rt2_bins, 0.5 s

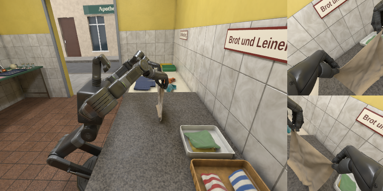R 520 -115 281, 26 25 -94, 89 31 33, 0, tips 13 42 124, 21 49 125, 5 49 126, -13 47 122, -28 49 109. L 520 122 280, 28 -18 -94, -92 22 -32, 0, tips 15 -40 125, 21 -50 126, 6 -48 126, -13 -47 122, -28 -49 109. Base. Camera 382 -972 604, 1 91 -41, 100 -3 -3

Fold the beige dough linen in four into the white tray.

0 144 128 120 125 135 129 255 128 128 128 128 128 128 128 128 128 128 128 128 128 128 128 144 128 121 130 135 126 255 128 128 128 128 128 128 128 128 128 128 128 128 128 128 128 128 128 128
